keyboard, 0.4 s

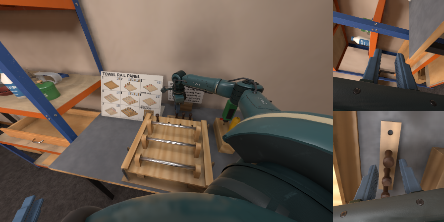R 67 449 554, 1 100 0, -13 0 99, 36. L -399 428 81, -35 1 94, 2 100 -1, 24. Base. Head -35 40. Camera 540, 0 64 77, 100 0 0

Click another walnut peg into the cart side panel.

R> d1 f29
